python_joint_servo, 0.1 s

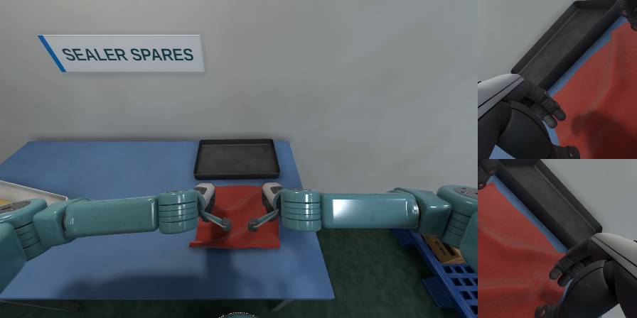R joints 68 35 -89 126 23 -88 86, 424 -87 852, 1 0 -100, 100 9 1, 37, tips 15 21 124, 21 73 125, 5 74 125. L joints 61 34 -83 126 20 -92 83, 422 89 852, 1 0 -100, -100 5 -1, 37, tips 15 -21 124, 21 -73 126, 4 -73 125. Torso joints 290. Base. Head 0 46. Camera 155 0 1346, 70 0 -72, 0 -100 0
right.servo_j([1.184, 0.611, -1.559, 2.198, 0.402, -1.539, 1.498])
right.gripper.move(0.037)
right.move_thumb(0.015, 0.021, 0.124)
right.move_index(0.021, 0.073, 0.125)
right.move_middle(0.005, 0.074, 0.125)
left.servo_j([1.065, 0.597, -1.441, 2.203, 0.345, -1.610, 1.444])
left.gripper.move(0.037)
left.move_thumb(0.015, -0.021, 0.124)
left.move_index(0.021, -0.073, 0.126)
left.move_middle(0.004, -0.073, 0.125)
torso.move(0.290)
base.move(0.000, 0.000, 0.000)
head.move(0.001, 0.802)

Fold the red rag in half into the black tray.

right.servo_j([1.179, 0.607, -1.562, 2.210, 0.396, -1.554, 1.506])
left.servo_j([1.059, 0.593, -1.444, 2.222, 0.342, -1.630, 1.452])
left.move_index(0.021, -0.072, 0.125)
left.move_middle(0.004, -0.072, 0.125)
head.move(0.003, 0.802)
